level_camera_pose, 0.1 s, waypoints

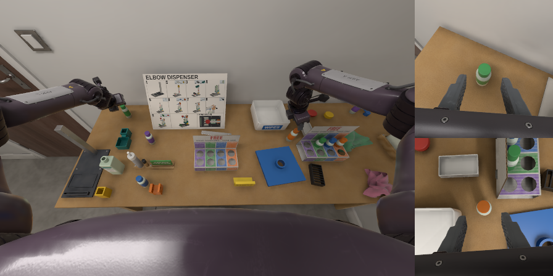R 430 566 442, 44 90 4, 8 0 -100, 50. L -473 575 576, -23 77 60, 93 0 37, 50. Base. Head 0 57. Camera 722, 0 84 54, 100 0 0
R608641361544590504508500400050 L382644394477577560593500537050 B500500500 E500500

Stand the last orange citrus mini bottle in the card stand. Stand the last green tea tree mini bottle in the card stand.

R612652361544590504508500400050 L380653401477577560593500536050 E497501
